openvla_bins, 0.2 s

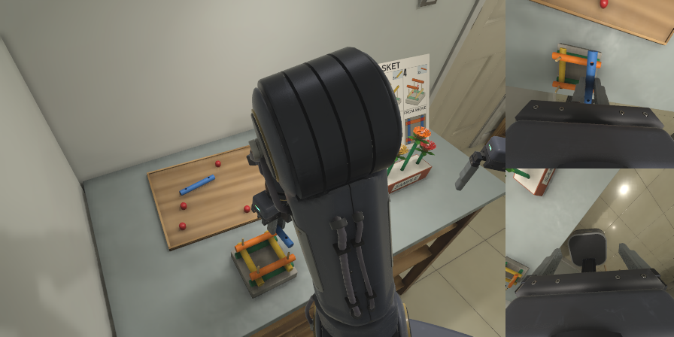R 505 46 684, -4 69 72, 96 23 -17, 110. L 53 128 719, -4 69 73, 83 -38 41, 15. Base. Camera 1557, 4 -69 -72

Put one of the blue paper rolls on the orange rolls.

128 128 128 128 128 128 255 135 137 128 126 139 140 26 128 128 128
